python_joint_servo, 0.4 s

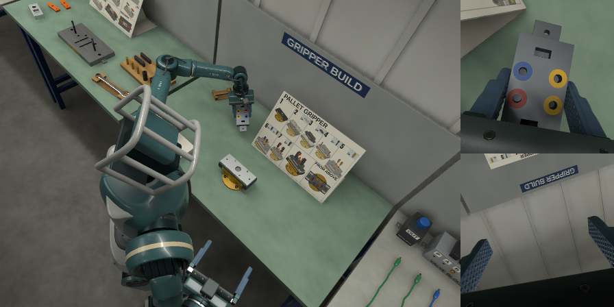R joints 12 46 77 144 -51 89 14, 217 -277 423, 67 74 -7, -73 67 8, 110. L joints 98 76 -104 87 -77 73 -95, 470 450 113, 15 -21 -97, -96 20 -19, 58. Torso joints 462. Base. Camera 78 -508 1253, 21 54 -82, 97 -20 11
right.servo_j([0.202, 0.797, 1.351, 2.513, -0.882, 1.555, 0.250])
right.gripper.move(0.110)
left.servo_j([1.713, 1.334, -1.817, 1.513, -1.341, 1.283, -1.653])
left.gripper.move(0.058)
torso.move(0.462)
base.move(0.000, 0.000, 0.000)

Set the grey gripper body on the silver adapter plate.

right.servo_j([0.201, 0.795, 1.352, 2.512, -0.881, 1.557, 0.249])
left.servo_j([1.765, 1.331, -1.784, 1.796, -1.484, 1.440, -1.777])
left.gripper.move(0.045)
